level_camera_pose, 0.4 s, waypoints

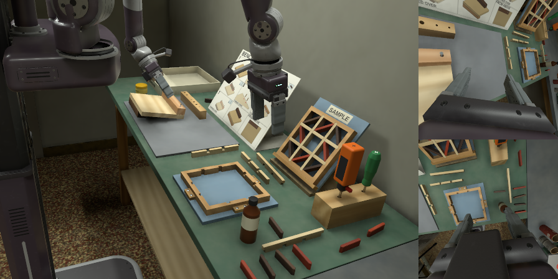R 161 350 798, 16 98 6, 41 -1 -91, 75. L -122 488 1323, 61 72 -33, 5 -45 -89, 75. Base. Camera 637, 3 45 89, 100 -6 0
R540587450516598506541499409075 L470622581561572467505455411075 B500500500

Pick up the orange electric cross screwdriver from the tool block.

R579592449540590518542499409078
